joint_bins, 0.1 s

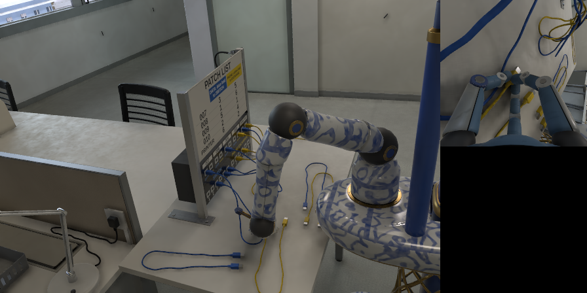R joints -46 55 -3 116 122 -54 49, 405 81 18, 27 -74 -62, -72 -58 38, 4, tips 0 -12 145, 3 2 140, -11 10 146. Torso joints 562. Base. Camera -5 1121 938, 41 -78 -47, -91 -40 -12

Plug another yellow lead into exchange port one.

129 123 129 130 129 126 125 22 128 128 128 128 128 128 128 128 128 128 128 128 128
